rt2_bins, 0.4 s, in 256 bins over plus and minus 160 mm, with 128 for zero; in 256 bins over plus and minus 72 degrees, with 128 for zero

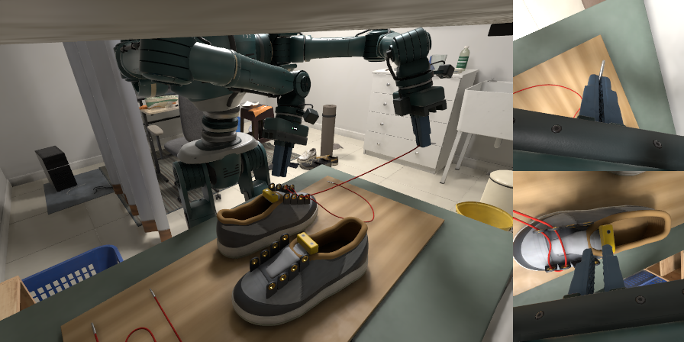R 375 -19 161, 19 -38 -91, 8 -91 40, 12. L 549 267 220, 25 17 -95, 86 -48 14, 2. Base. Camera 832 -353 447, -77 46 -45, 53 85 -6

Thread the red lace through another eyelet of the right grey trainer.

0 128 128 128 128 128 128 228 125 121 124 124 132 138 255 128 128 128
